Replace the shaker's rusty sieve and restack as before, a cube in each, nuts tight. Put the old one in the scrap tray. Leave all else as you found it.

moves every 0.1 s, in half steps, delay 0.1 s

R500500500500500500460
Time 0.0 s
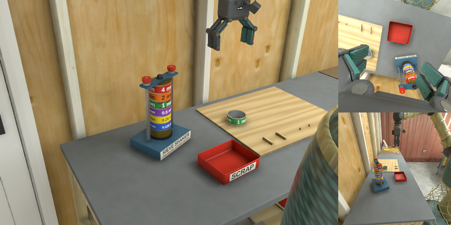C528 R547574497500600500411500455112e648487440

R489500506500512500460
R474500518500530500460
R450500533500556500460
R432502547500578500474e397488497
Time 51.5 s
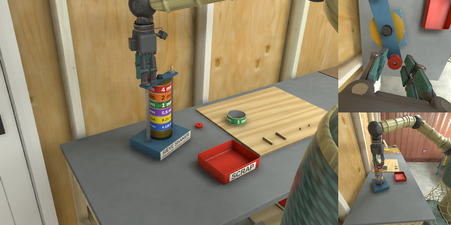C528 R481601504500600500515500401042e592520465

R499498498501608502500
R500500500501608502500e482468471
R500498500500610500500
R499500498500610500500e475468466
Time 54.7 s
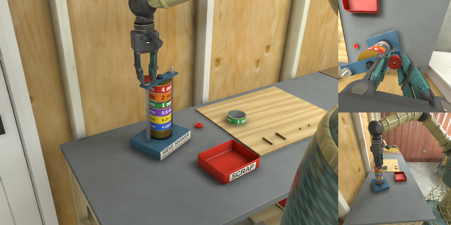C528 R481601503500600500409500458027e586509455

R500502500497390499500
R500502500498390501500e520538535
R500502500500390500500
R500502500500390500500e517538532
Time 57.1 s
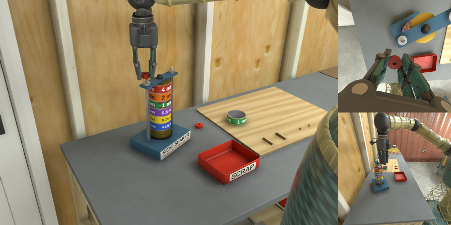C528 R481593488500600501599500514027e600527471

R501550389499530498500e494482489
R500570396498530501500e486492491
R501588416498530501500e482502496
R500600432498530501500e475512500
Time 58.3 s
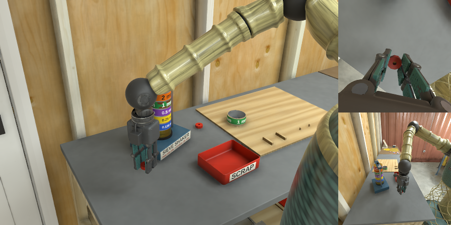C528 R482654451500600500586500449027e584536471

R500564500500514500500e479526502
R500540500501508502500e485518501
R500524500e492512502
R502518499
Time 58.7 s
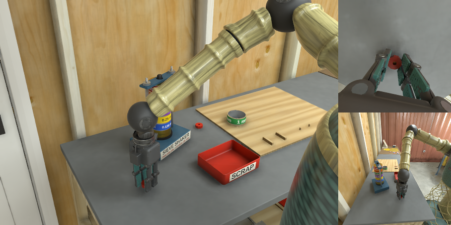C528 R481669451500600500579500439027e578543472

R500510500
hold
hold
hold
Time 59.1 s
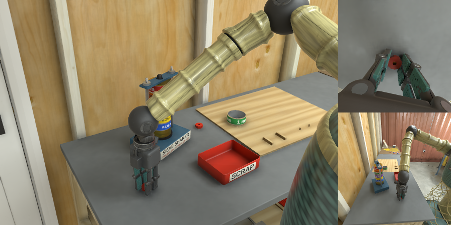C528 R482672451500600500579500438027e577544472

R500498500500500500523
hold
R500496500
R500494500
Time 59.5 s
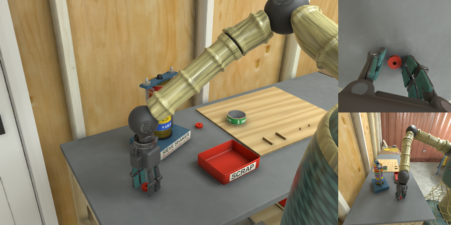C528 R482672451500600500579500438050e577544472

R500478500
R500456500
R500426500e524462494
R500402500e532452492
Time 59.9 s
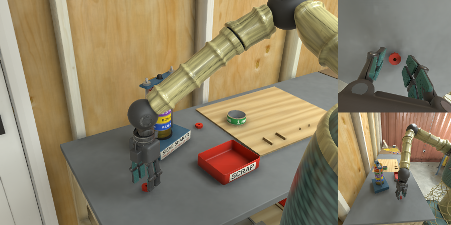C528 R482665451500600500579500438050e579541471

R499386498e535446489
R500378500e538444487
R501374506e539444484
R502378512e537450485
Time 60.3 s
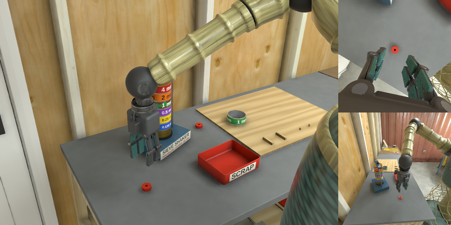C528 R482639452499600500579501438050e587529469

R502380526e538456487
R504386538e537464489
R507394557e537474494
R512402575e536482499
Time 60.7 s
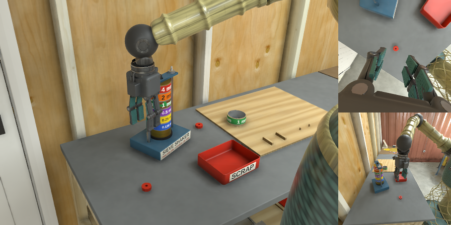C528 R483613458499600500579500439050e596519466

R514418592e531494504
R516438604e524504508
R516456612e515514512
R517470618e511520517
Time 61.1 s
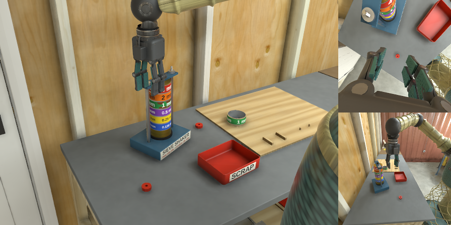C528 R486596479499600499579500439050e603517467

R518484621e505526518
R520494620e499530519
R517500606502500499500e492528515
R513504586e490524512
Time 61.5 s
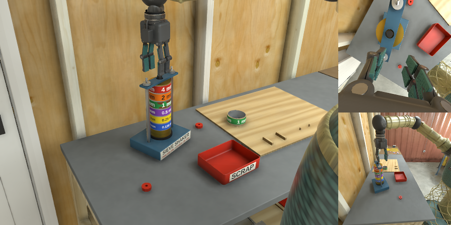C528 R490593505500600499579500439050e605523470

R508510559e491520509
R504516538e493516508
R500512518
hold
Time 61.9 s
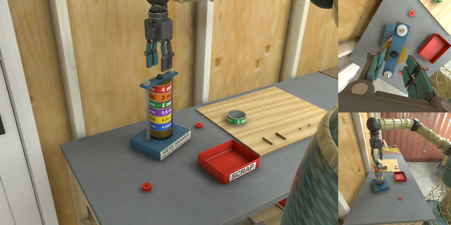C528 R492595517500600499579500439050e603528473

R499500498
hold
R500504500
R500514500
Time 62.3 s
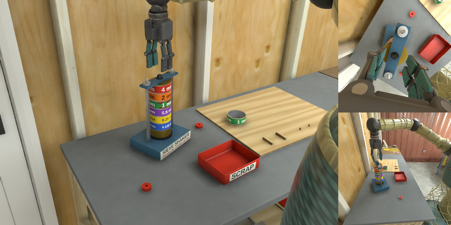C528 R492595517500600500579500439050e603528473

R499524498
R499532498
R499538498
R501534497
